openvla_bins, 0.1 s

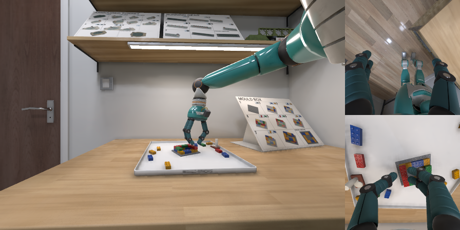R 97 110 490, -10 99 -3, -95 -11 -30, 22, tips 0 -20 146, 12 18 147, -12 19 147. L -377 -58 59, 0 100 0, 70 0 72, 126, tips 0 75 145, 12 -74 147, -12 -74 147. Base. Head -46 0. Camera 161, 0 -100 0

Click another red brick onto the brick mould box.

130 129 128 128 138 134 16 128 128 128 128 128 128 128 128 128 128 128 128 128 128 128 255 128 128 128 128 128 128 128 128 128 128 128 128 128 128
